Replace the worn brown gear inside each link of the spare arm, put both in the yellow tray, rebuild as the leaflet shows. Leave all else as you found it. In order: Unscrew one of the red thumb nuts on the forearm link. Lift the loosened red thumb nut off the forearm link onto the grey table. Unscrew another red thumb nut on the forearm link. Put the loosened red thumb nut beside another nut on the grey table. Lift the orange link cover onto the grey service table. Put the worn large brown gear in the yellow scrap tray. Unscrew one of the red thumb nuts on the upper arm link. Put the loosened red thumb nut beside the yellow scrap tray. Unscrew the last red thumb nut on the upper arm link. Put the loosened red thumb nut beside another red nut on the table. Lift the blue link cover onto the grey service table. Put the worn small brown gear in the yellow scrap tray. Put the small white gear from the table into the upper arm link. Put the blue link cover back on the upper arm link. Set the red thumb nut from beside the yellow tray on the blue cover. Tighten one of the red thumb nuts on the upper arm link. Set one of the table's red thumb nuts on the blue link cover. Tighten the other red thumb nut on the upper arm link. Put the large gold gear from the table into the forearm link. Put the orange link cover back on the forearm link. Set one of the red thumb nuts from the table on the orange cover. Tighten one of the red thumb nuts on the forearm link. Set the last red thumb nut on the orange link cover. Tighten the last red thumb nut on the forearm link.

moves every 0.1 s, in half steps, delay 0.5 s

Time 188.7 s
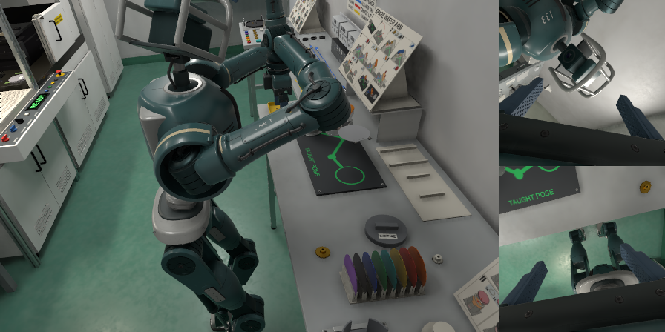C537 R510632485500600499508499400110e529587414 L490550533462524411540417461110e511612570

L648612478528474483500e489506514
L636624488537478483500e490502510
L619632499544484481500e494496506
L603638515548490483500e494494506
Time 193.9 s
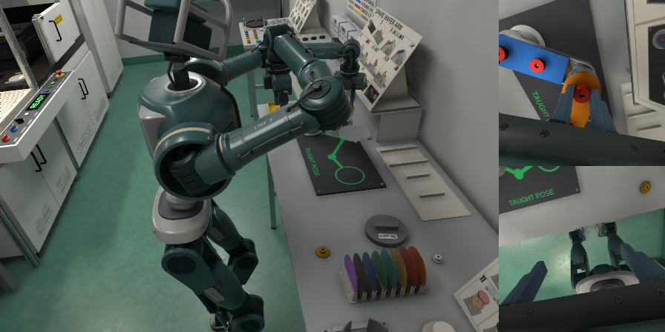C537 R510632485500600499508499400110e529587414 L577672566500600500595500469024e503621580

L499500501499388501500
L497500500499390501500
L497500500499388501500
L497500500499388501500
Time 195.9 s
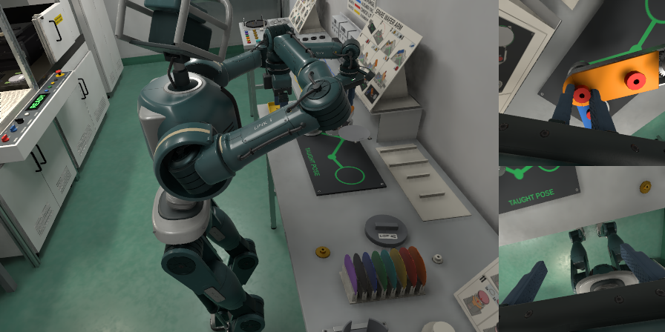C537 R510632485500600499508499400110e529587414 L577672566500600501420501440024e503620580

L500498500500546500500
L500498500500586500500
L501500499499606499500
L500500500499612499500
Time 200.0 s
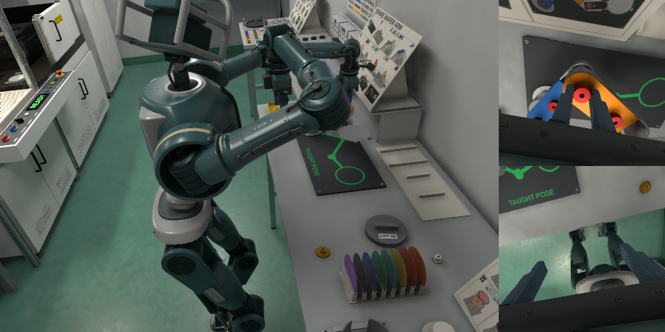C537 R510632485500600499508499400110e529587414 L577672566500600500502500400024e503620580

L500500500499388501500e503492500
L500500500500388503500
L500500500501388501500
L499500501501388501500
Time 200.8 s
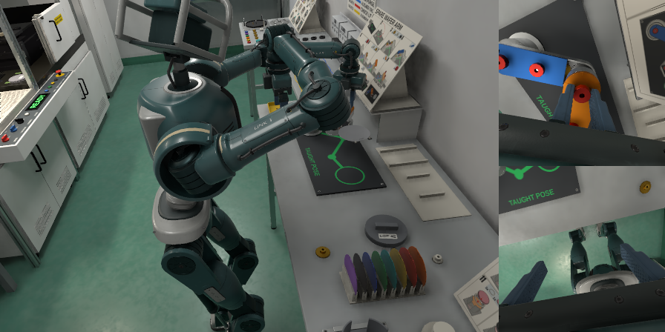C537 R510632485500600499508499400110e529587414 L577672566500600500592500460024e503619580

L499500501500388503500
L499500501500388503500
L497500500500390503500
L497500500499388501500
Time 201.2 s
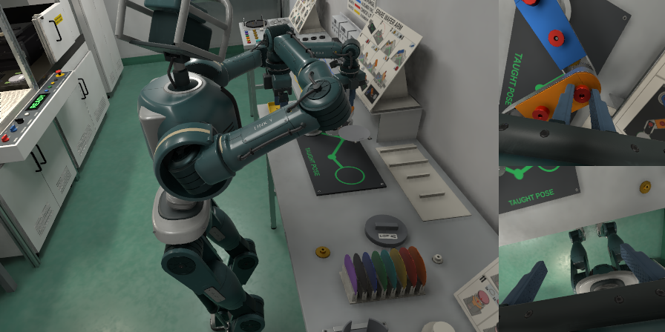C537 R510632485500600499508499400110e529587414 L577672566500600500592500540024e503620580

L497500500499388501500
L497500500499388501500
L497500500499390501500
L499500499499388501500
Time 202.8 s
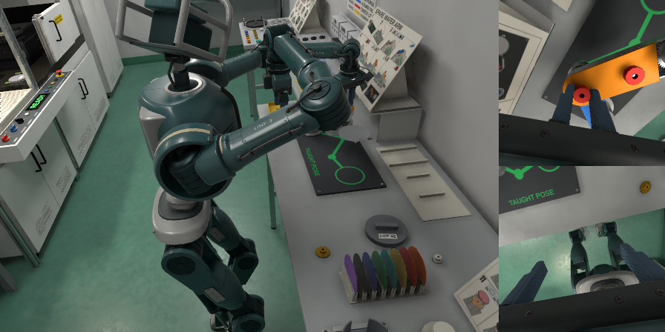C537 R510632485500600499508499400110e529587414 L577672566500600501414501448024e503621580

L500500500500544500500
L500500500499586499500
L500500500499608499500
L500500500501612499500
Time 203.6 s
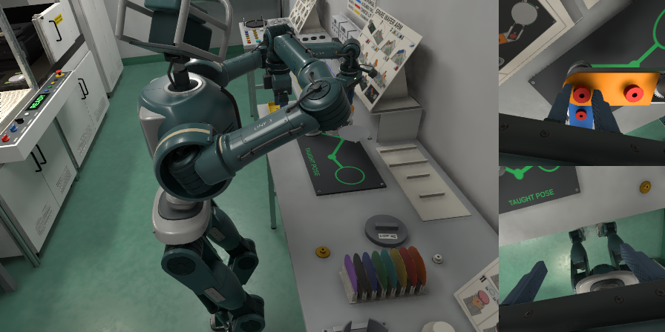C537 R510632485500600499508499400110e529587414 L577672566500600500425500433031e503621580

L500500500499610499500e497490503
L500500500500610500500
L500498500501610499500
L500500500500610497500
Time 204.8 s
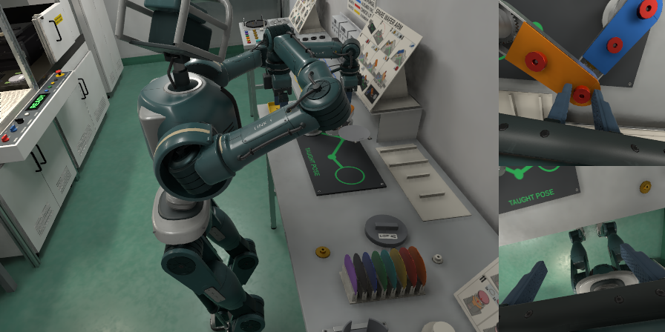C537 R510632485500600499508499400110e529587414 L577671566500600500516500599031e503620580

L500500500501612499500
L500500500500612500500
L500500500500612500500
L500500500500610500500
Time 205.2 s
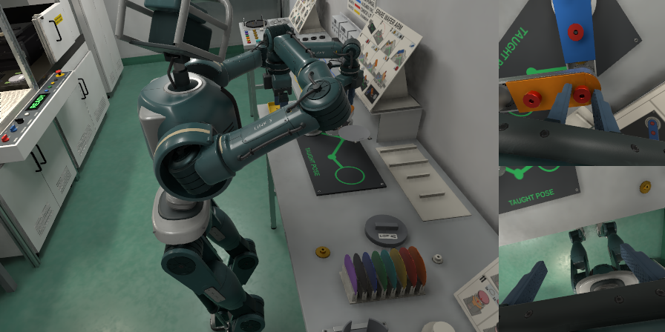C537 R510632485500600499508499400110e529587414 L577671566499600500577500564031e503620580

L500500500500610500500
L500500500499612499500
L500500500499612499500
L500500500501604499500
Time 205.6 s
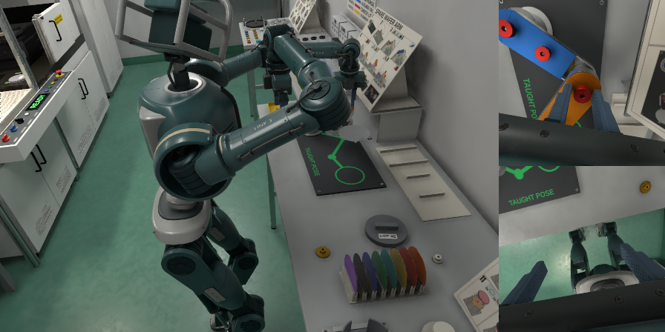C537 R510632485500600499508499400110e529587414 L577671566500600500597500478031e503620580

L500500500501564499500
L500500500500524500500
hold
hold
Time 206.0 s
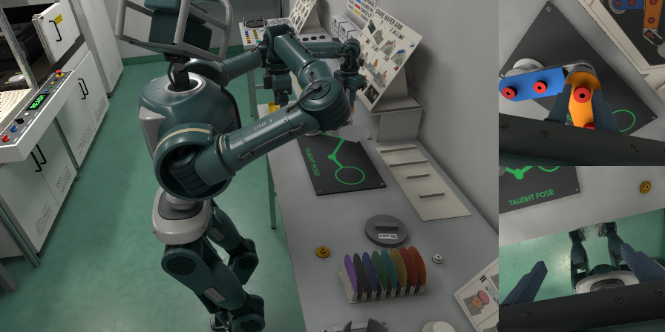C537 R510632485500600499508499400110e529587414 L577671566500600500551500414031e503620580

L500500500500500500479
hold
hold
hold
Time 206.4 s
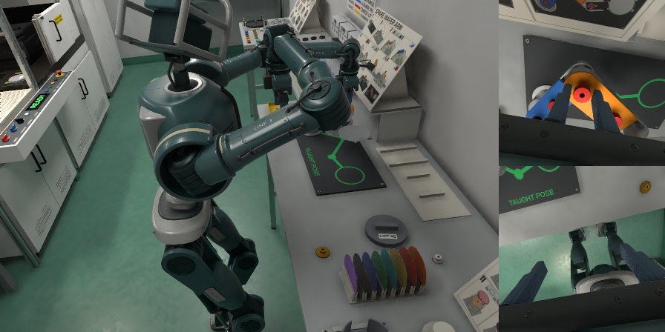C537 R510632485500600499508499400110e529587414 L577671566500600500503500400031e503620580

L500500500500492500500
L500500500500454500500e501492501
L500500500500414500500
L500500500500394500500
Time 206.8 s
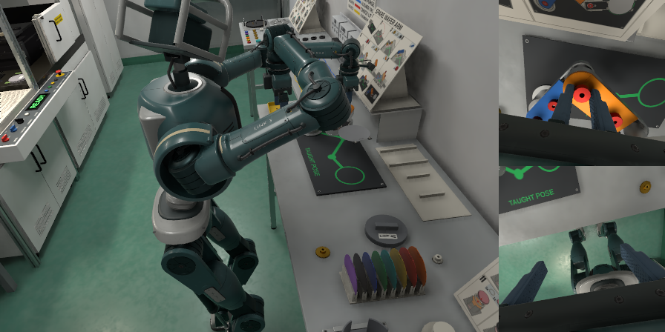C537 R510632485500600499508499400110e529587414 L577671566500600500503500400025e503620580

L500500500500390503500
L500500500500386503500
L500500500501388501500
L499500501501388501500
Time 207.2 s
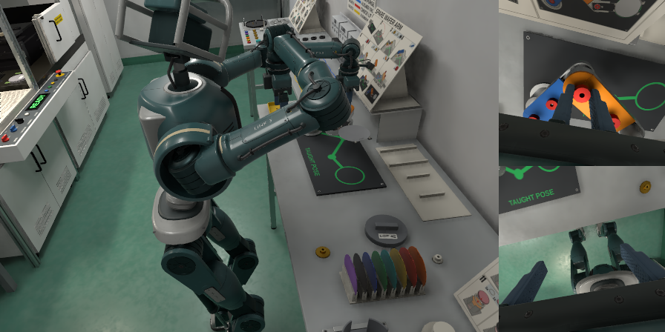C537 R510632485500600499508499400110e529587414 L577671566500600500509500400023e503620580

L499500501501388501500
L499500501499390501500
L499500501499390501500
L499500501500390503500
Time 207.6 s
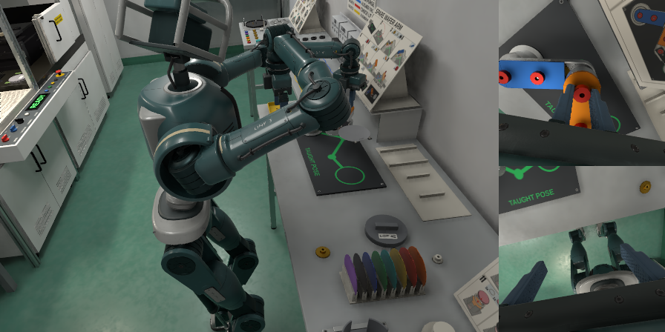C537 R510632485500600499508499400110e529587414 L577671566500600500576500435023e503620580

L499500501500388503500
L499500501500388503500
L499500501499388501500
L497500500499388501500e501492501
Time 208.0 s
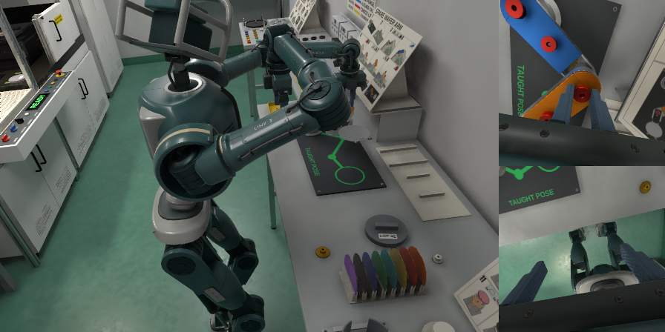C537 R510632485500600499508499400110e529587414 L577671566500600500598500521023e503620580

L497500500499388501500
L497500500499388501500
L497500500499390501500
L497500500499390501500
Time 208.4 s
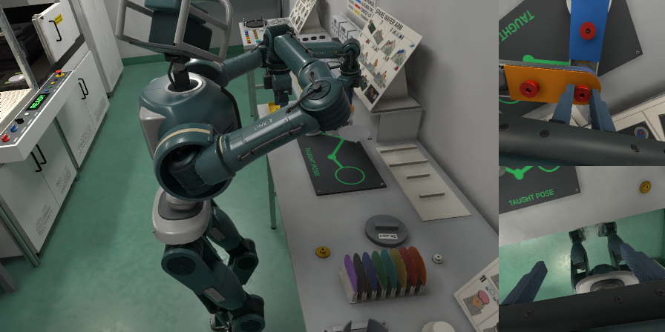C537 R510632485500600499508499400110e529587414 L577671566500600500561499579023e503620580

L497500500499388501500
L499500499499388501500
L499500499499388501500
L499500499499390501500
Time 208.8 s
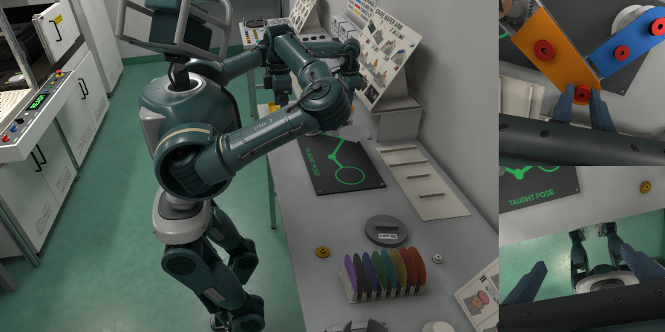C537 R511632485500600499508499400110e529587414 L577671566501600501473499596023e503620580

L499500499499390501500
L499500499499388501500
L499500499499390501500
L499500499499388501500
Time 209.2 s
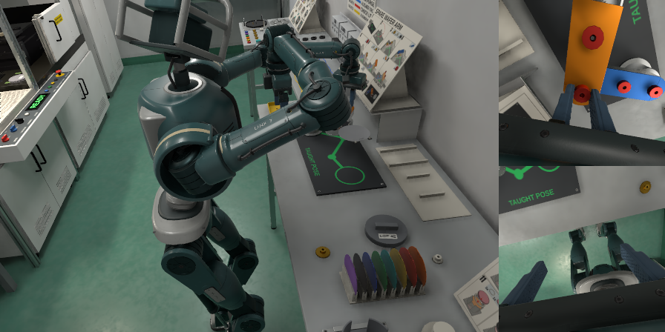C537 R510632485500600499508499400110e529587414 L577671566500600501411500546023e503620580

L499500499499396501510
L500500500499434501508
hold
hold
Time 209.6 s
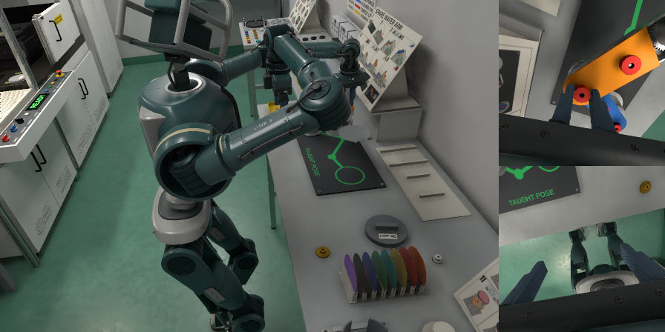C537 R510632485500600499508499400110e529587414 L577671566500600501403500477023e503620580

hold
hold
L499500499500508500500
L499500499500546500500
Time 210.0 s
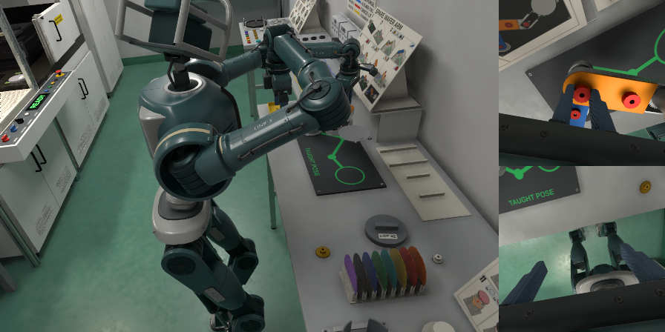C537 R510632485500600499508499400110e529587414 L577671566500600501446501416023e503621580

L500500500499586499500
L500500500499608499500
L500500500500614500500
L500500500500612500500
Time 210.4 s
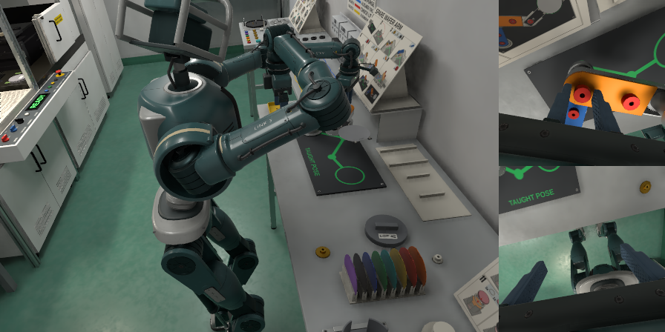C537 R510632485500600499508499400110e529587414 L577671566500600500449500414031e503621580

L500500500501612499500e501490501
L500500500500612497500
L501500501499612499500
L500500500500612500500
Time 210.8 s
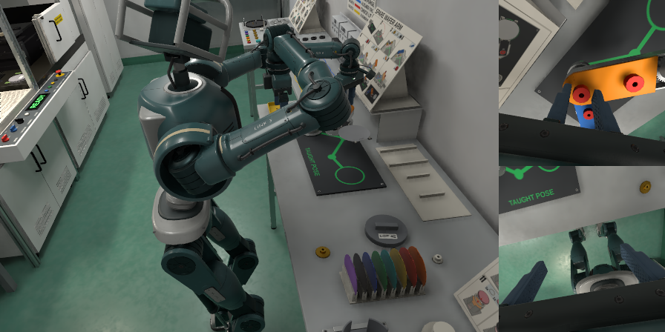C537 R510632485500600499508499400110e529587414 L577671566500600500413500451031e503621580

L500500500501614499500
L500500500501612499500
L500500500500614500500
L500500500500614500500
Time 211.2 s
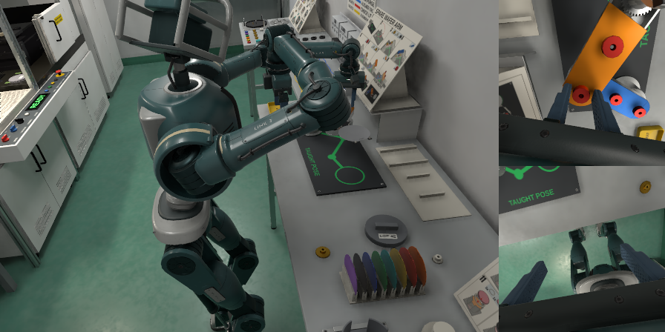C537 R510632485500600499508499400110e529587414 L577671566500600500405500532031e503620580

L500500500499606499500
L500500500499566499500
L500500500500524500500
hold
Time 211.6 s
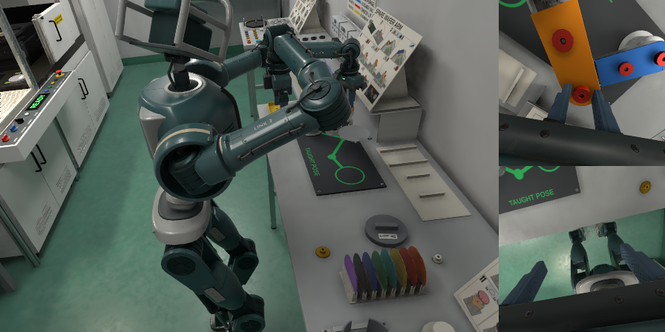C537 R510632485500600499508499400110e529587414 L577671566500600501458499591031e503620580

L500500500500500500479
hold
hold
hold
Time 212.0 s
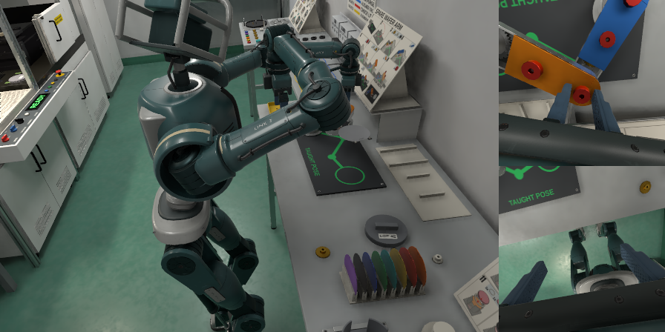C537 R510632485500600499508499400110e529587414 L577671566500600500527500596031e503620580

L500500500500492500500
L500500500500454500500
L500500500500412500500
L500498500500392500500
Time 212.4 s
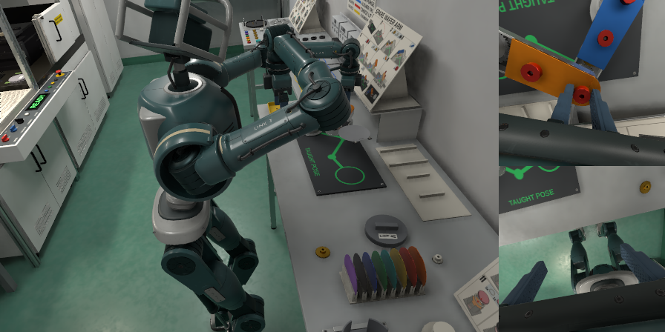C537 R510632485500600499508499400110e529587414 L577671566500600500528500596025e503620580

L500498500500388503500
L500498500500388503500
L500498500500386500500
L501496501500388500500e499494501
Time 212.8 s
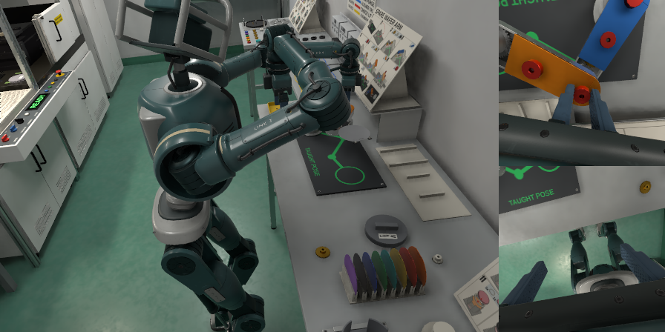C537 R510632485500600499508499400110e529587414 L577671566500600500515500599024e503620580

L501496501501388501500
L499496501501388501500
L499496501500386500500
L499494501500388503500
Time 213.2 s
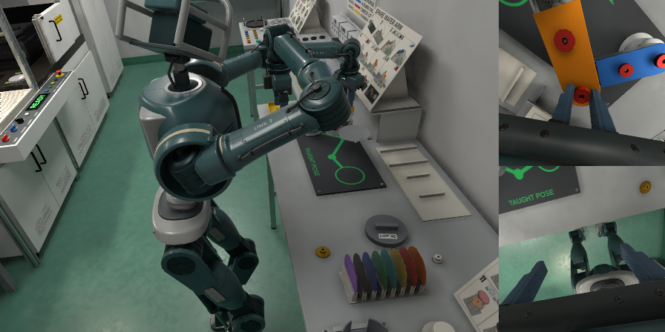C537 R510632485500600499508499400110e529587414 L577671566500600500447500585024e503621580

L499494501500386503500
L499494501500388500500
L499500501500396500500
L499500501499434501500
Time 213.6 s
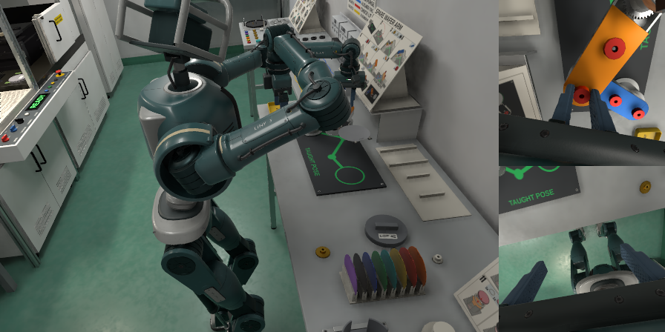C537 R510632485500600499508499400110e529587414 L577671566500600500400500508024e503620580

L499500501500474503500
hold
hold
R500502492 L494484500500508500500
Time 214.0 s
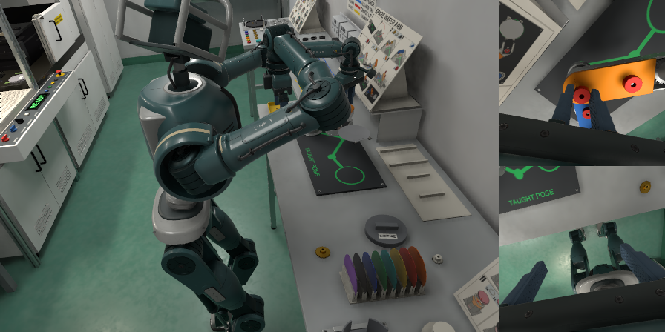C537 R510632485500600499508499400110e529587414 L577670566500600500426500432024e503620580

R501502479 L489470500500520500500
R503504458 L469466497500546500500
R505506438 L450478493500570500500
R508510415 L433490493500590500500e445494544
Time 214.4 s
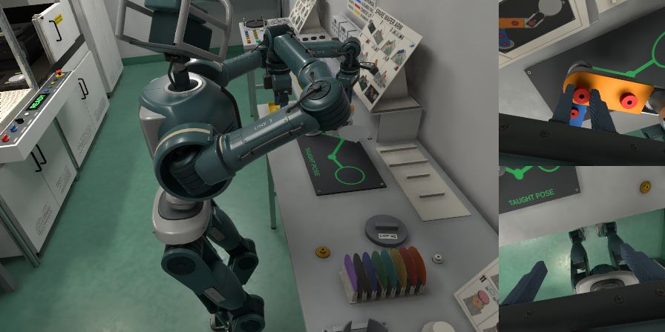C537 R510632485500600499508499400110e529587414 L577670566500600500449500414024e503621580

R509512400 L424498492500598500500e437496547
R510514381500500500500 L414508491500602500500e432502546
R510516367 L411520491499602501500e430506543
R513518353 L415532492499604501500
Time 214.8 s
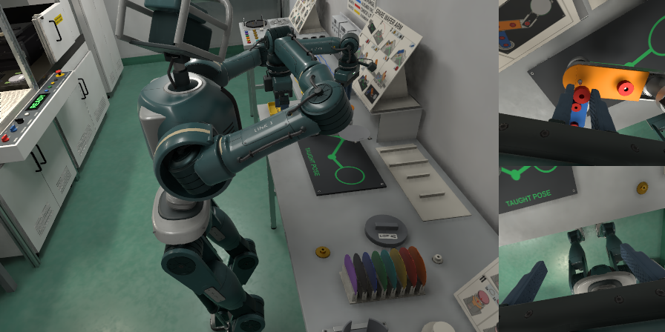C537 R511632482500600499508499400110e529588409 L575666566500600500441500419024e501619582

R516518344 L425538493499602501500
R516520339 L432546492500602500500
R513520336 L433552493500602500500
R513520336 L436558496500602500500
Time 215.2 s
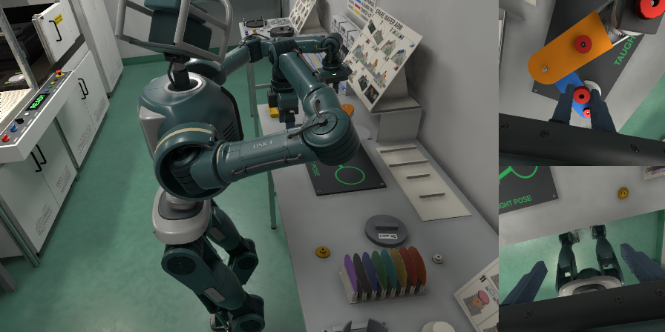C537 R513635460500600500508500400110e527593388 L558665564501600501402501482024e488618592

R513518339 L439562496500604500500
R513516350 L446562495500604500500
R515516357 L453566496500604500500
R512514371 L462572496500600500500
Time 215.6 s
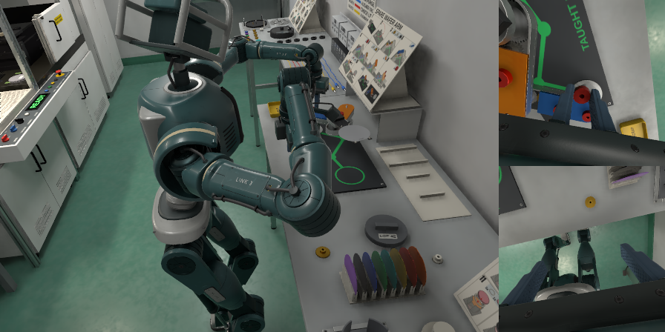C537 R516639428500600501509501400110e510605355 L542673563500600500417500555024e475621598

R509514385 L467578496500596500500
R509510408 L479578499500576500500e500508500
R509508425 L490570501499556499500
R508506446 L499548501499530499500
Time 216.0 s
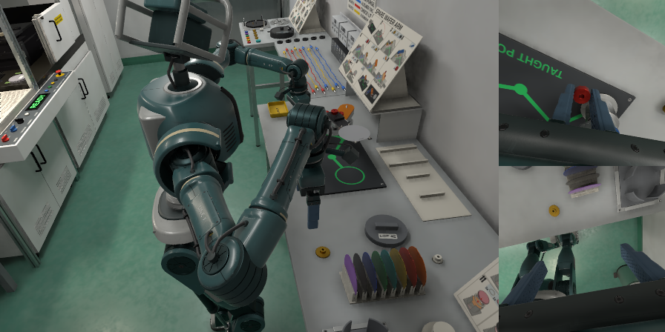C537 R518643395500600501509501400110e479615336 L529686562500600500478500598024e465623601

R504504467e489508497 L499528499
R501502484499502499500 L500512500
hold
hold
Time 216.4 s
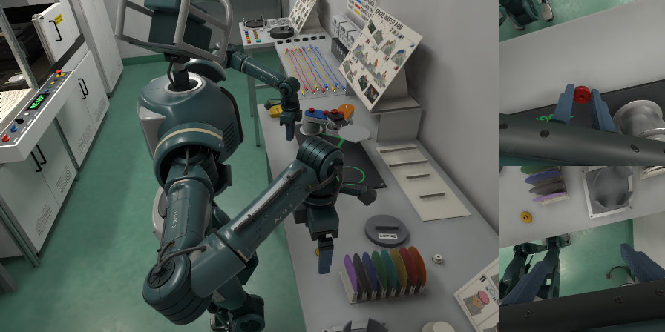C537 R520646371499600501509501400110e461618333 L522702561499600501543500590024e463626601

hold
L500502500500500500510
hold
hold
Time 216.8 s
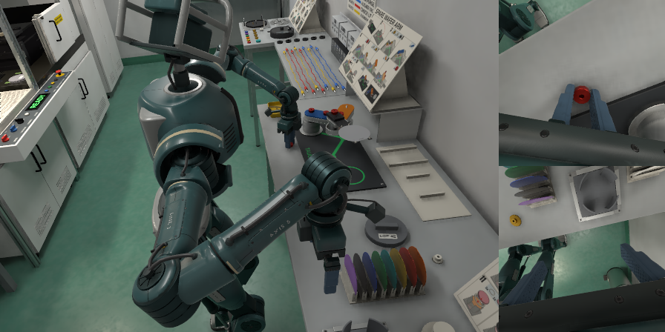C537 R521647363500600500508500400110e457619333 L522709561500600500555500583024e464628601

hold
L500488500
L500472500
L506444500500520500500
L513416498500556500500
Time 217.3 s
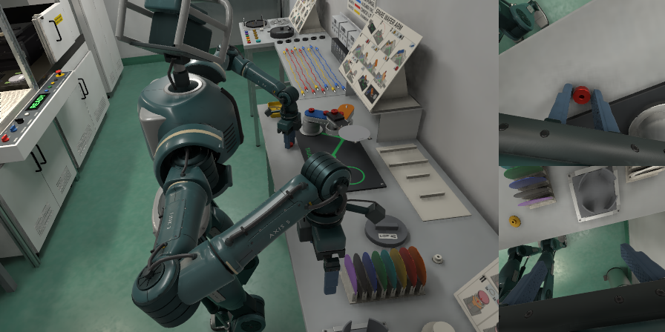C537 R521647363500600500508500400110e457619333 L522710561500600500555500583034e464628601

L521402496500582500500
L528404491500592500500e516478498
L535412490500596500500e531478494
L544414490500602500500
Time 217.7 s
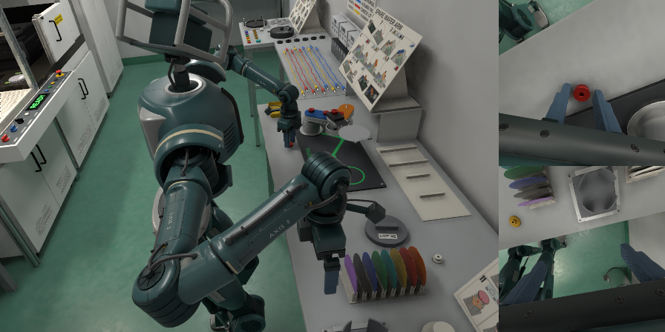C537 R521647363500600500508500400110e457619333 L522707561500600500555500583034e463627601

L551414488500604500500
L558414487500606500500
L558422487501604499500
L559434485501602499500
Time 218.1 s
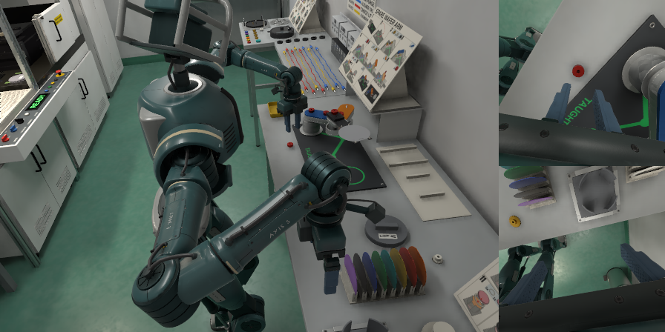C537 R521646363500600500508500400110e457618333 L526688560500600500589500545034e463623601

L569446484500600500500e563476470
L583460481500598500500
L592478478500598500500
L589500478500600497500
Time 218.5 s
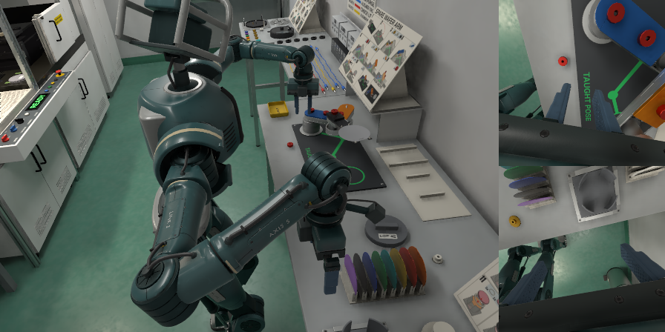C537 R521647363500600500508500400110e457618333 L536669558500600500596500471034e473619599

L572516484500586497500
L548526491500560497500
L524524496501534499500
L510512499
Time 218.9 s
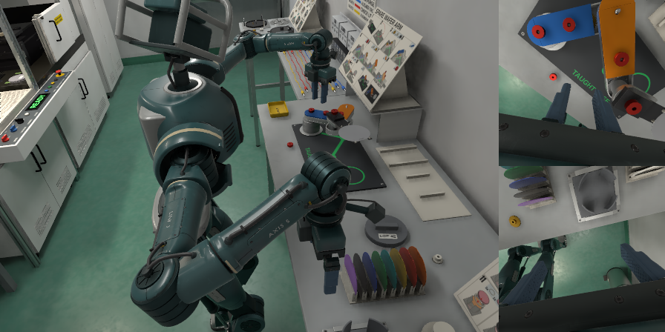C537 R521646363500600500508500400110e457618333 L549658555500600500559500419034e488615592

L503504500
hold
hold
hold
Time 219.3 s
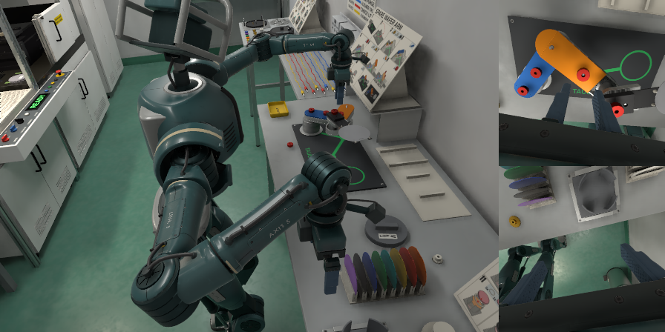C537 R521647363500600500508500400110e457618333 L566659550499600500493500400034e500616583

hold
hold
hold
L501512501500506500500
L501524501499512501500
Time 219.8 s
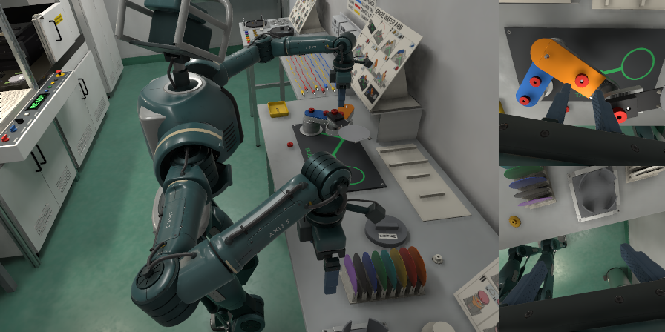C537 R521647363500600500508500400110e457618333 L568660550500600501487501401034e500616582

L500540500499514501500
L500550500500514500500
L500546500
L500532500
L500516500499502499500
hold
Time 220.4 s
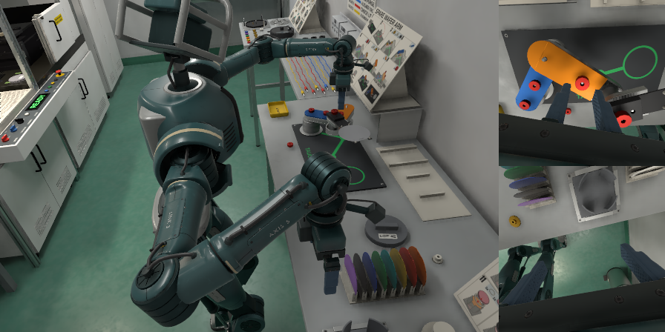C537 R521647363500600500508500400110e457618333 L568664550499600500482500402034e500617583

L500498500500500500500
L500498500500500500476
hold
L500500500500500500500
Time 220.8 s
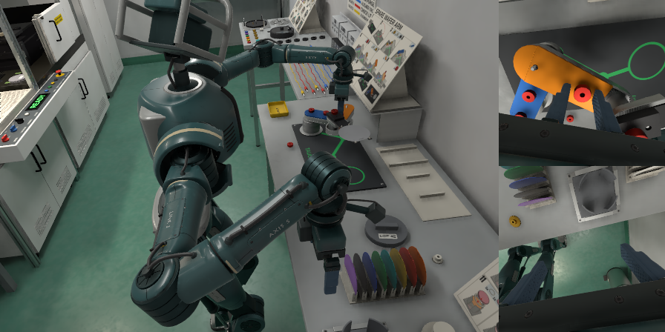C537 R521647363500600500508500400110e457618333 L568672550499600500477500403034e500621583

hold
L501500501500492500500
L501500501501454501500
L501500501501412501500
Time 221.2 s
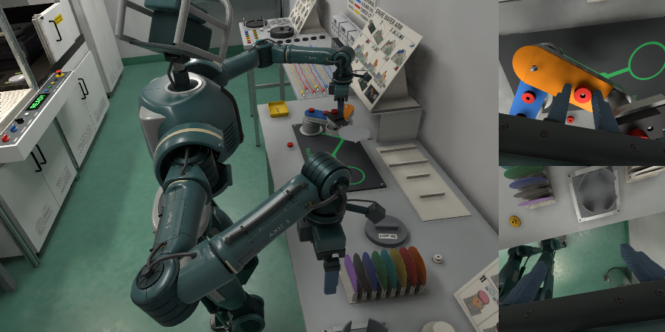C537 R521647363500600500508500400110e457618333 L568672551500600500476500403027e500621583

L501500501500392500500
L501500501500388500500
L500500503501388501500e499492501
L500500503501386501500
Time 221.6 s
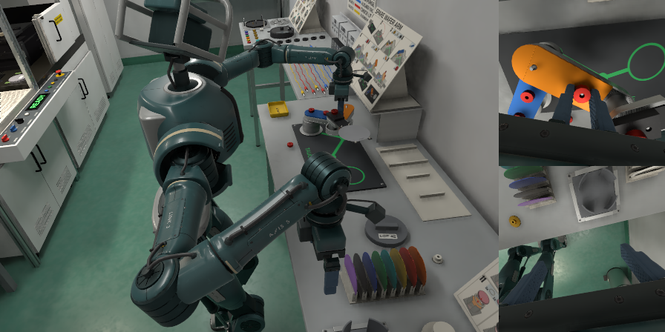C537 R521647363500600500508500400110e457618333 L568672550500600500482500402023e500621583

L500500503501388501500
L500500503501388501500
L500500503501388501500
L500500503500386503500
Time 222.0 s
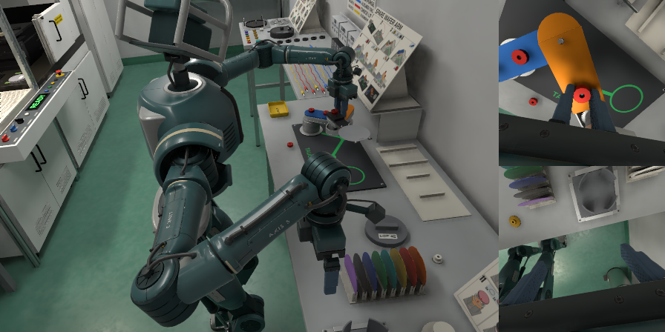C537 R521647363500600500508500400110e457618333 L568672550500600500556500417023e500622583

L500500503500388503500
L500500503500388503500
L500500503501388501500
L497500503500388503500
